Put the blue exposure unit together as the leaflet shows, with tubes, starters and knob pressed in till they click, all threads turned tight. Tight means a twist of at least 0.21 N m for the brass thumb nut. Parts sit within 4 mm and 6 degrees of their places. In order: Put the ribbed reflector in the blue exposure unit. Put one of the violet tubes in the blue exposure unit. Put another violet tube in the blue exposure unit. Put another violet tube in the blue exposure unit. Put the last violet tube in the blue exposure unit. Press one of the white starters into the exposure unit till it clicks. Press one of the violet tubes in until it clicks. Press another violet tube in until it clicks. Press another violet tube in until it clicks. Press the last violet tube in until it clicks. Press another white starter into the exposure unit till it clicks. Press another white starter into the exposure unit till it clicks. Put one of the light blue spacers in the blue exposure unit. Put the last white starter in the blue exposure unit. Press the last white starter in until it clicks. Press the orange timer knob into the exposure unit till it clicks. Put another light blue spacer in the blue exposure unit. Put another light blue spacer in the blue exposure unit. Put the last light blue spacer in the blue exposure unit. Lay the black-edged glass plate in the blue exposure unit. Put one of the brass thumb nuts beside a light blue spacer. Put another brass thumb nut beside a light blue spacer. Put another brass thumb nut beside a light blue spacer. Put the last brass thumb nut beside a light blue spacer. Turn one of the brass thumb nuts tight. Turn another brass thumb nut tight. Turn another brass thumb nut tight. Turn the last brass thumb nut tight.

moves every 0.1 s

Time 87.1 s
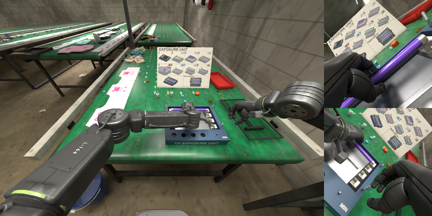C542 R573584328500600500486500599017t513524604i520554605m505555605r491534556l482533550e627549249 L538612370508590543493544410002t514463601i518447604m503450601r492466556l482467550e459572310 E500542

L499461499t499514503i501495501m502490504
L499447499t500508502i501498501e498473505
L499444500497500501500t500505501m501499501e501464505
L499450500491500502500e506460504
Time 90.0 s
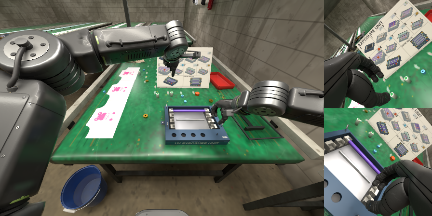C542 R556584330500600500486500599027t512519604i520559605m505560605r491534556l482533550e622537264 L509551376500597525497525403028t512481605i519440605m505440605r492466556l482467550e443521305 E500542

L449441508512496499500e466471480
L455448507511497499500e472475481
L464458505509498500500
L478473503
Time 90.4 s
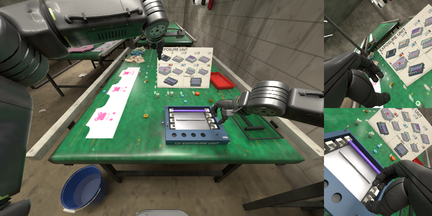C542 R556584330500600500486500599027t512519604i520559605m505560605r491534556l482533550e622538264 L495534379500593536501536407028t512481605i519440605m505440605r492466556l482467550e432512299 E500542

L489487501
hold
hold
hold
hold
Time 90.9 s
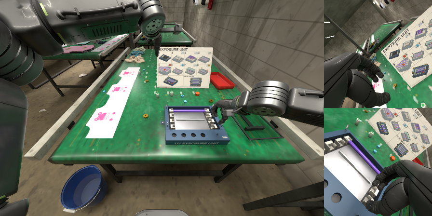C542 R556584330500600500486500599027t512519604i520559605m505560605r491534556l482533550e622538263 L493532379499593537501537407028t512481605i519440605m505440605r492466556l482467550e431511298 E500542

B499505500
B498514500
B496524500
B494534500
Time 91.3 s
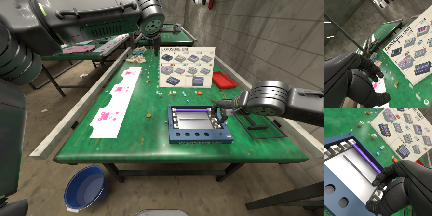C542 R556585330500600500486500599027t512519604i520559605m505560605r491534556l482533550e623537264 L492532379499593537501537407028t512481605i519440605m505440605r492466556l482467550e431511298 E500542

B492543500
B491550499
B491555499
B490560499
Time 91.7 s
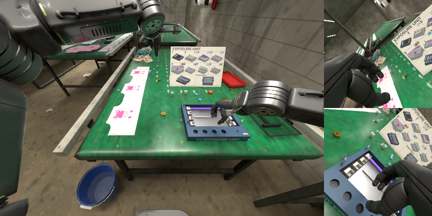C542 R556584330500600500486500599027t512519604i520559605m505560605r491534556l482533550e625537264 L493532379499593537501537407028t512481605i519440605m505440605r492466556l482467550e433511298 E500542

B489564500
B488566500
B489567500
B489565499
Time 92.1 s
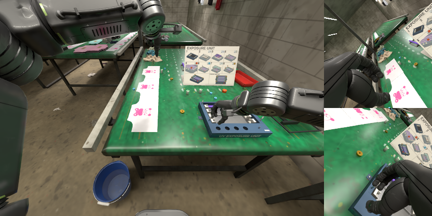C542 R556584330500600500486500599027t512519604i520559605m505560605r491534556l482533550e626537264 L493532379499593537501537407028t512481605i519440605m505440605r492466556l482467550e435511298 E500542

B489562499
B490558500
B491553500
B492545499
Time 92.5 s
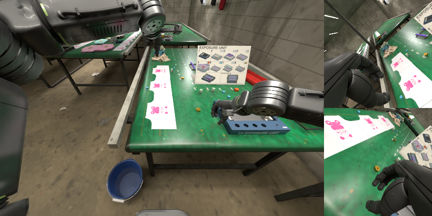C542 R557584330500600500486500599027t512519604i520559605m505560605r491534556l482533550e625538264 L493532379500593537501537407028t512481605i519440605m505440605r492466556l482467550e434511298 E500542

B494537499
B495529500
B497519500
B498509500
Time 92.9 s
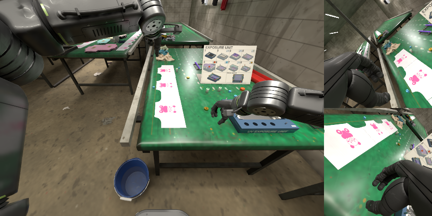C542 R557584330500600500486500599027t512519604i520559605m505560605r491534556l482533550e624538264 L493532379500593537501537407028t512481605i519440605m505440605r492466556l482467550e433511298 E500542

R502500499 B500508500
B500519500
B500532500
B500538501
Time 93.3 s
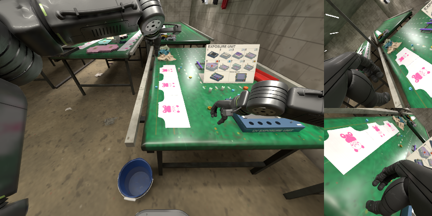C542 R555585330499600500486500599027t512519604i520559605m505560605r491534556l482533550e622537264 L492532379499593537501537407028t512481605i519440605m505440605r492466556l482467550e431511297 E500542

B500532501
B500517500
hold
B500499500
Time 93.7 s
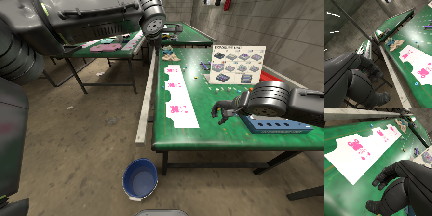C542 R557584330500600500486500599027t512519604i520559605m505560605r491534556l482533550e623538263 L494532379499593537501537407028t512481605i519440605m505440605r492466556l482467550e432511298 E500542

B500501500
B500503500
B500505500
B500506501
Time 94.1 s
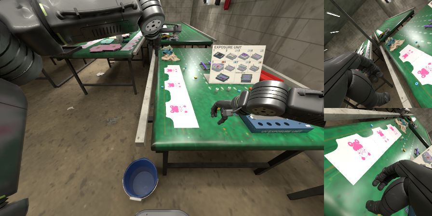C542 R556584330500600500486500599027t512519604i520559605m505560605r491534556l482533550e623537264 L493532379499593537501537407028t512481605i519440605m505440605r492466556l482467550e431511298 E500542

B500506500
B500507500
B500508500
B500508500
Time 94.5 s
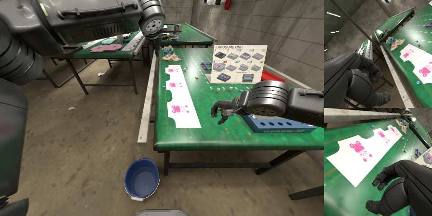C542 R556584330500600500486500599027t512519604i520559605m505560605r491534556l482533550e622538264 L493532379499593537501537407028t512481605i519440605m505440605r492466556l482467550e431511298 E500542

B500509500
B500510500
B500510500
B500510500
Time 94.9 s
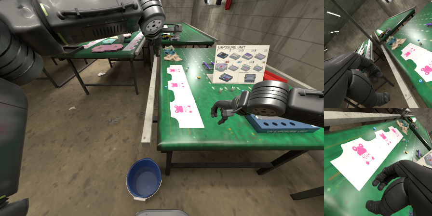C542 R556584330500600500486500599027t512519604i520559605m505560605r491534556l482533550e623537264 L493532379499593537501537407028t512481605i519440605m505440605r492466556l482467550e431511298 E500542

B500510500
B500511500
B500511500
B500510500
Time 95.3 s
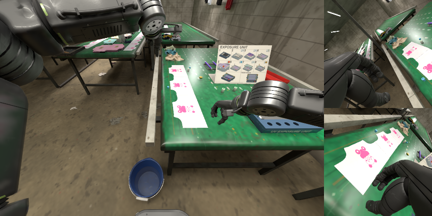C542 R556584330500600500486500599027t512519604i520559605m505560605r491534556l482533550e623538264 L493532379499593537501537407028t512481605i519440605m505440605r492466556l482467550e432511298 E500542

B500510501
B500510501
B500510500
B500509500
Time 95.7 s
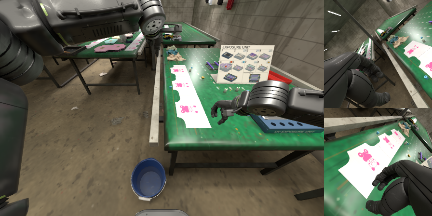C542 R556584330500600500486500599027t512519604i520559605m505560605r491534556l482533550e623538264 L493532379499593537501537407028t512481605i519440605m505440605r492466556l482467550e431511298 E500542

B500509500
B500508500
B500507500
B500506500
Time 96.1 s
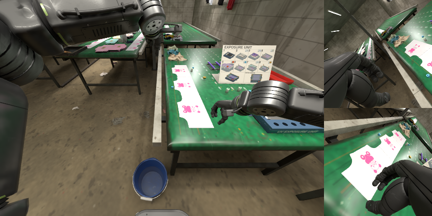C542 R556584330500600500486500599027t512519604i520559605m505560605r491534556l482533550e622538263 L493532379499593537501537407028t512481605i519440605m505440605r492466556l482467550e431511298 E500542

B500506500
B500505500
B500504500
hold
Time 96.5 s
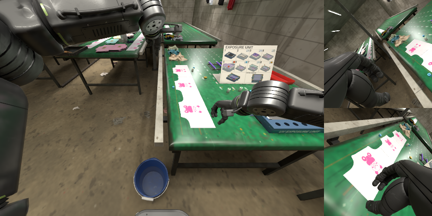C542 R556584330500600500486500599027t512519604i520559605m505560605r491534556l482533550e622538263 L493532379499593537501537407028t512481605i519440605m505440605r492466556l482467550e431511298 E500542

B500501500
hold
hold
B500501500
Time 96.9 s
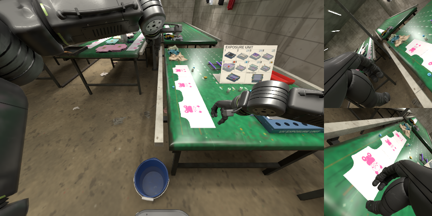C542 R556584330500600500486500599027t512519604i520559605m505560605r491534556l482533550e622538263 L493532379499593537501537407028t512481605i519440605m505440605r492466556l482467550e431511298 E500542

hold
B500501500
B500502500
hold
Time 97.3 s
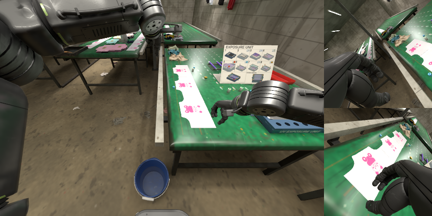C542 R556584330500600500486500599027t512519604i520559605m505560605r491534556l482533550e622538264 L493532379499593537501537407028t512481605i519440605m505440605r492466556l482467550e431511298 E500542

B500502500
B500503500
B500504500
B500503500
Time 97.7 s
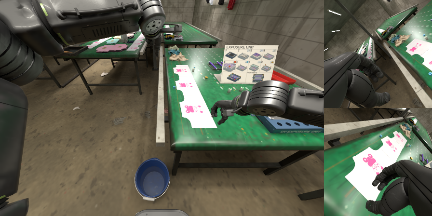C542 R556584330500600500486500599027t512519604i520559605m505560605r491534556l482533550e622537264 L493532379499593537501537407028t512481605i519440605m505440605r492466556l482467550e431511298 E500542

B500503500
B500504500
B500504500
B500504500
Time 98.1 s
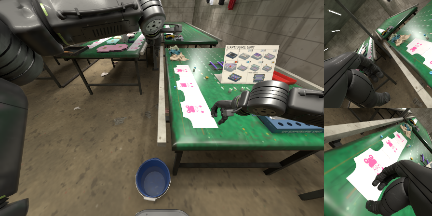C542 R556584330500600500486500599027t512519604i520559605m505560605r491534556l482533550e622538264 L493532379499593537501537407028t512481605i519440605m505440605r492466556l482467550e431511298 E500542

B500505500
B500505500
B500505500
B500505500
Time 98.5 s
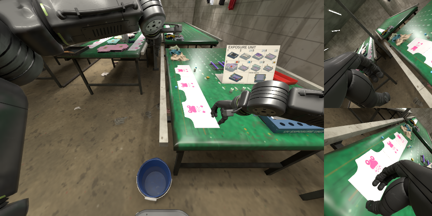C542 R556584330500600500486500599027t512519604i520559605m505560605r491534556l482533550e622537264 L493532379499593537501537407028t512481605i519440605m505440605r492466556l482467550e431511298 E500542

B500505500
B500505500
B500505500
B500505501
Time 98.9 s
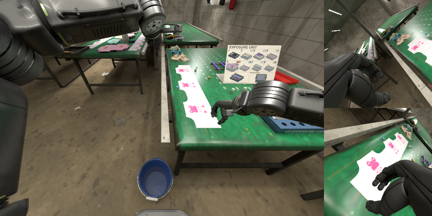C542 R556584330500600500486500599027t512519604i520559605m505560605r491534556l482533550e622538263 L493532379499593537501537407028t512481605i519440605m505440605r492466556l482467550e431511298 E500542

B500506501
B500506500
B500505499
B500505500
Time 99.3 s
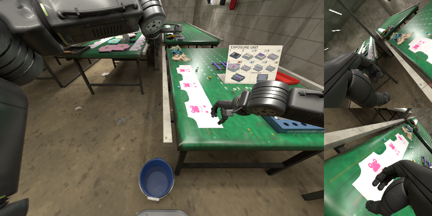C542 R556584330500600500486500599027t512519604i520559605m505560605r491534556l482533550e622537263 L493532379499593537501537407028t512481605i519440605m505440605r492466556l482467550e431511298 E500542

B500505500
B500499500
hold
hold
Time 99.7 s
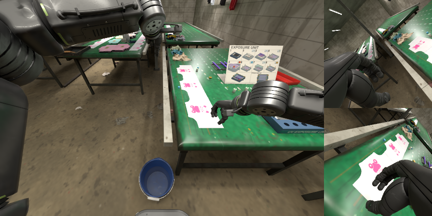C542 R556584330500600500486500599027t512519604i520559605m505560605r491534556l482533550e622537264 L493532379499593537501537407028t512481605i519440605m505440605r492466556l482467550e431511298 E500542

hold
hold
hold
hold
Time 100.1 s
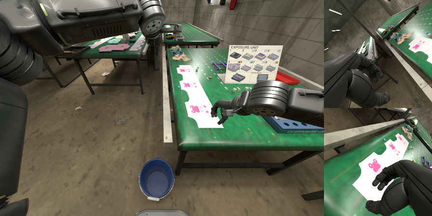C542 R556584330500600500486500599027t512519604i520559605m505560605r491534556l482533550e622537264 L493532379499593537501537407028t512481605i519440605m505440605r492466556l482467550e431511298 E500542

hold
hold
hold
hold
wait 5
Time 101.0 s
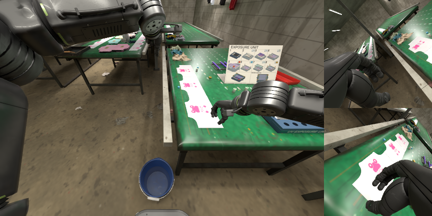C542 R556584330500600500486500599027t512519604i520559605m505560605r491534556l482533550e622538263 L493532379499593537501537407028t512481605i519440605m505440605r492466556l482467550e431511298 E500542

B496501500
B490502500
B488503500
B494503501
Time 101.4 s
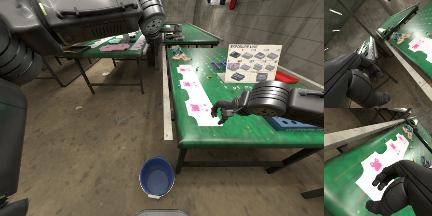C542 R556584330500600501486499599027t512519604i520559605m505560605r491534556l482533550e622538264 L493532379499593538501538407028t512481605i519440605m505440605r492466556l482467550e431511298 E500542

B499510500
B501524500
B501538499
B500549500
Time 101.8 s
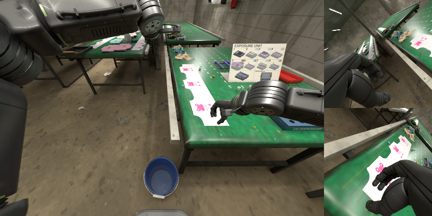C542 R555585330500600500486500599027t512519604i520559605m505560605r491534556l482533550e623537264 L492532379499593537501537407028t512481605i519440605m505440605r492466556l482467550e431511297 E500542

B500556500
B500558500
B500556499
B500550499
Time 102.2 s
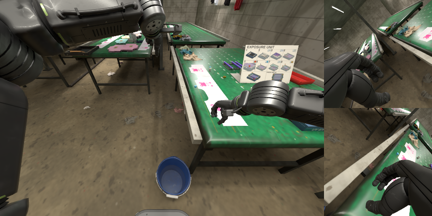C542 R556584330500600500486500599027t512519604i520559605m505560605r491534556l482533550e625537264 L493532379499593537501537407028t512481605i519440605m505440605r492466556l482467550e434511298 E500542

B500540500
B500527500
B500512500
B500506500
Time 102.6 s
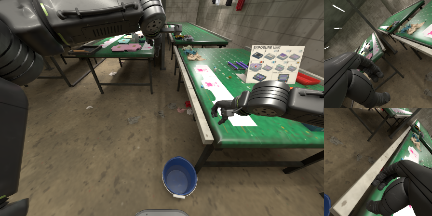C542 R557584330500600500486500599027t512519604i520559605m505560605r491534556l482533550e624538263 L493532379500593537501537407028t512481605i519440605m505440605r492466556l482467550e433511298 E500542

B501512500
B503524499
B504536500
B504546500
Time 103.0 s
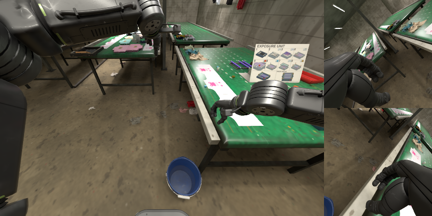C542 R555585330500600500486500599027t512519604i520559605m505560605r491534556l482533550e623537264 L492532379499593537501537407028t512481605i519440605m505440605r492466556l482467550e432511297 E500542

B505554500
B506559499
B507563499
B507565500
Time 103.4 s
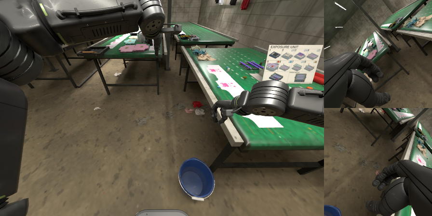C542 R556584330500600500486500599027t512519604i520559605m505560605r491534556l482533550e625537263 L493532379499593537501537407028t512481605i519440605m505440605r492466556l482467550e434511297 E500542

B507565500
B506563500
B506559499
B505553499
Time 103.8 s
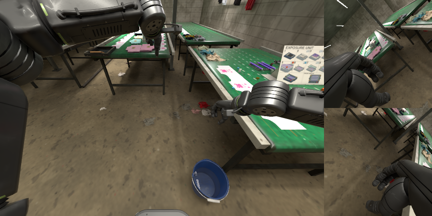C542 R557584330500600500486500599027t512519604i520559605m505560605r491534556l482533550e626538263 L493532379500593537501537407028t512481605i519440605m505440605r492466556l482467550e435511297 E500542

B505545500
B504536500
B503526500
B501515500
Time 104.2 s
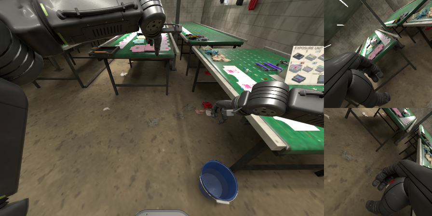C542 R557584330500600500486500599027t512519604i520559605m505560605r491534556l482533550e624537263 L493532379500593537501537407028t512481605i519440605m505440605r492466556l482467550e433511297 E500542

hold
B502500499
B505501497
B508503494
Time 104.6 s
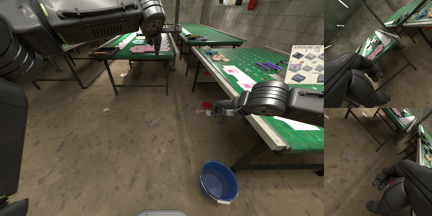C542 R556584331500600501486499599027t512519604i520559605m505560605r491534556l482533550e621538264 L493532379499593538501538407028t512481605i519440605m505440605r492466556l482467550e430511298 E500542

B510504492
B513505491
B516506490
B519506488
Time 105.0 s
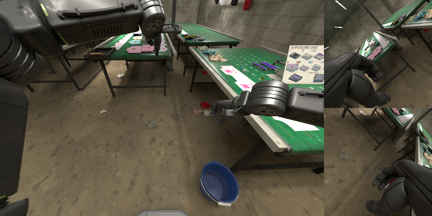C542 R556584331500600500486500599027t512519604i520559605m505560605r491534556l482533550e622537264 L493532379499593537501537407028t512481605i519440605m505440605r492466556l482467550e431511297 E500542

B521507486
B524508484
B526509482
B529509480
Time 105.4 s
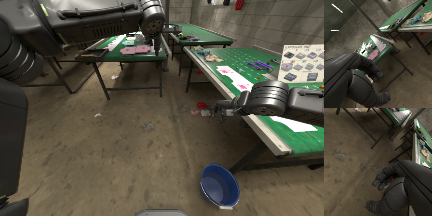C542 R556584331500600500486500599027t512519604i520559605m505560605r491534556l482533550e622537264 L493532379499593537501537407028t512481605i519440605m505440605r492466556l482467550e431511298 E500542

B531510479
B534511477
B536512475
B539512474
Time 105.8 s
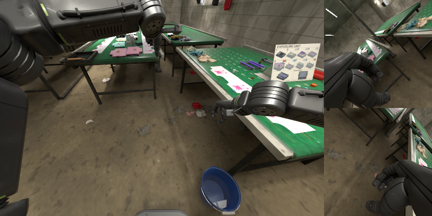C542 R556584331500600500486500599027t512519604i520559605m505560605r491534556l482533550e622537263 L493532379499593537501537407028t512481605i519440605m505440605r492466556l482467550e431511295 E500542

B541513473
B543514471
B545515470
B547515468
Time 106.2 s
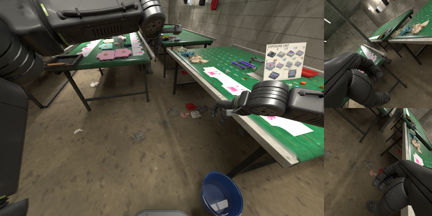C542 R556584331500600500486500599027t512519604i520559605m505560605r491534556l482533550e623538263 L493532379499593537501537407028t512481605i519440605m505440605r492466556l482467550e431511295 E500542

B549515467
B550516466
B552517465
B554517464
